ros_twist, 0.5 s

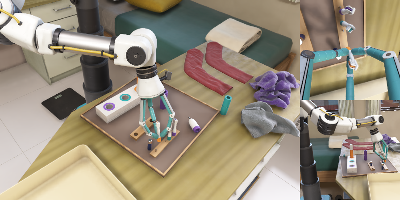R 627 -166 87, 34 -3 -94, 83 -47 31, 6, tips 0 -9 198, 8 5 198, -8 5 199. Camera 961 -552 690, -52 53 -67, 69 73 4

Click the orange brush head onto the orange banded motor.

twist: {linear: {x: -0.165, y: 0.093, z: 0.118}, angular: {x: -0.01, y: 0.09, z: 0.24}}
gripper: {position: 0.000}
thumb: {thumb_x: 0.000, thumb_y: 0.000, thumb_z: 0.000}
index: {index_x: 0.000, index_y: 0.000, index_z: 0.000}
middle: {middle_x: 0.000, middle_y: 0.000, middle_z: 0.000}
